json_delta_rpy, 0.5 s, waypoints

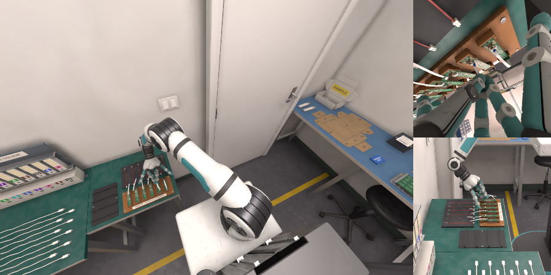R 468 300 866, -67 9 -74, -74 3 67, 0, tips 0 -5 150, 99 -32 140, 6 5 151, -5 5 151, -99 -32 140. Base. Camera 13 158 1731, 58 -26 -77, -40 -92 0

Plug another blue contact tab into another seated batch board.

{"arm": {"position": {"x": 0.9, "y": 0.6, "z": 0.4}, "rotation": {"roll": -0.5, "pitch": -0.2, "yaw": 0.0}, "thumb": {"thumb_x": 0.0, "thumb_y": 10.0, "thumb_z": -4.6}, "index": {"index_x": 4.5, "index_y": -1.4, "index_z": -3.8}, "middle": {"middle_x": -7.3, "middle_y": -7.2, "middle_z": -4.1}, "ring": {"ring_x": 6.6, "ring_y": -6.6, "ring_z": -3.8}, "little": {"little_x": -4.5, "little_y": -1.5, "little_z": -3.6}}}
